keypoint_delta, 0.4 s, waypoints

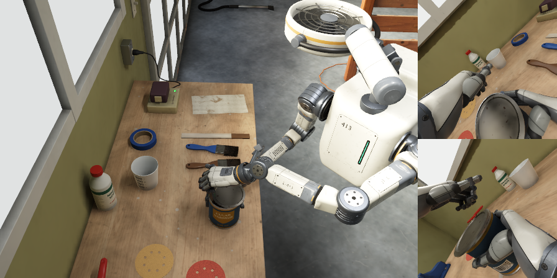R 59 1037 743, -16 5 -99, -99 -2 16, 96, tips 16 -11 123, 21 108 121, 5 106 126, -12 108 121, -28 106 101. L 21 980 760, -22 97 5, 94 23 -25, 0, tips 64 -96 80, 23 -58 87, 5 -59 92, -13 -55 87, -29 -50 75. Camera 1119, 0 70 71, 100 0 0

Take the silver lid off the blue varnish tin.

R501502499490498502506501500t494522502i499489503m500483501r500492502l500499501 L514481492548502488547510488t499500500i500501500m500500500r501500500l500499500
